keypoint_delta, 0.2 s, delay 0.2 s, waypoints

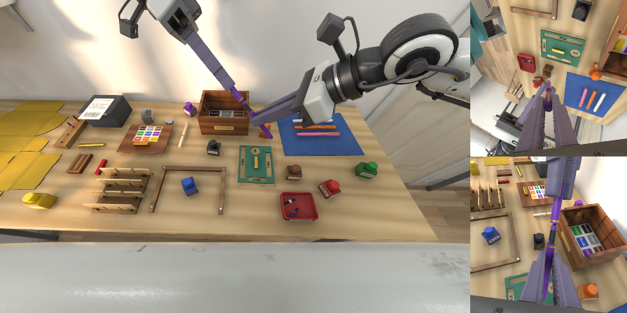R 58 272 299, -64 71 30, 42 0 91, 12. L -17 199 334, 64 71 -30, -9 45 89, 13. Base. Head 0 56. Camera 454, 0 83 56, 100 0 0

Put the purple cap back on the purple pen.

R499500500507500512497500490 L506505498501495490498506512 B500500500 E499500
